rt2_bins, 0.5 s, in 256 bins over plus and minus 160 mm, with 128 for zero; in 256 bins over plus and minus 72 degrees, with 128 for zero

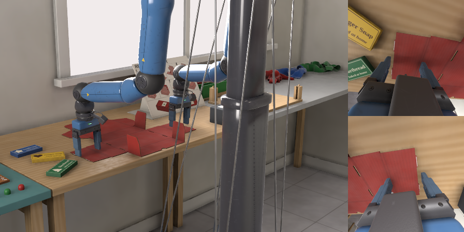R 417 -239 24, 0 6 -100, 1 -100 -6, 80. L 414 262 24, 0 -5 -100, 1 -100 5, 80. Base. Camera -1091 1334 675, 67 -69 -27, -71 -70 1

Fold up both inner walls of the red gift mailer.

0 128 133 120 128 128 128 37 128 121 120 128 128 128 38 128 128 128
